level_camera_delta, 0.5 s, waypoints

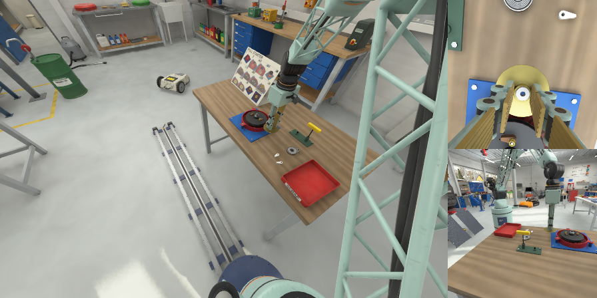R 285 596 659, 0 100 1, -85 0 -52, 27. Base. Camera 697, 0 78 62, 100 0 0

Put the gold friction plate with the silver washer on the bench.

R523563458499500500473 B500500500
